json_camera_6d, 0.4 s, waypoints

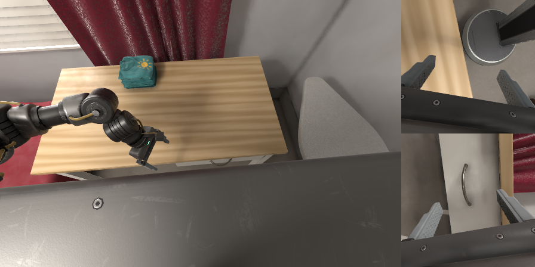R 143 217 815, -40 -64 66, -15 -66 -73, 92. L -157 80 680, 35 49 80, -32 87 -39, 105. Base. Camera 1616, 0 -40 -91
{"right": {"position": [0.143, 0.217, 0.815], "rotation": [-0.902, 0.397, -0.171, -0.151, -0.661, -0.735], "gripper": 0.092}, "left": {"position": [-0.157, 0.080, 0.680], "rotation": [0.880, 0.117, -0.460, -0.318, 0.865, -0.387], "gripper": 0.105}, "base": [0.000, 0.000, 0.000]}

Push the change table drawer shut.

{"right": {"position": [0.150, 0.230, 0.787], "rotation": [-0.902, 0.395, -0.173, -0.150, -0.664, -0.732], "gripper": 0.105}, "left": {"position": [-0.157, 0.080, 0.680], "rotation": [0.880, 0.117, -0.460, -0.318, 0.865, -0.387], "gripper": 0.105}, "base": [0.000, 0.000, 0.000]}
